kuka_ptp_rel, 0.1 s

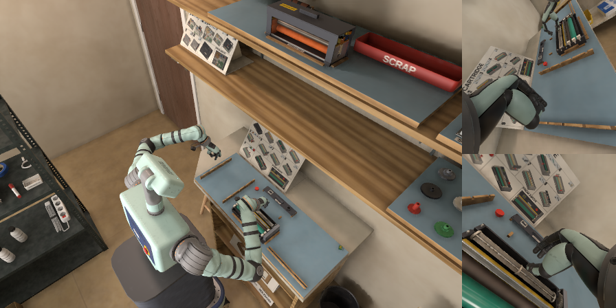R joints 40 31 -33 116 50 -112 89, 515 -126 88, 12 2 -99, 99 -3 12, 22, tips 13 22 104, 18 57 106, 4 56 105. L joints 45 66 -26 103 111 -81 4, 505 258 151, 0 0 -100, -57 82 0, 0, tips 18 -37 68, 14 -40 105, 5 -36 63. Torso joints 247. Base. Camera -93 -685 1418, 40 53 -74, 78 -63 -3

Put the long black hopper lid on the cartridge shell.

R: PTP_REL {A1 2.69, A2 -0.22, A3 0.11, A4 -5.38, A5 0.48, A6 3.44, A7 -3.41}
R: GRIP(22.0)
L: PTP_REL {A1 -0.03, A2 0.06, A3 0.03, A4 0.10, A5 0.00, A6 0.02, A7 0.05}
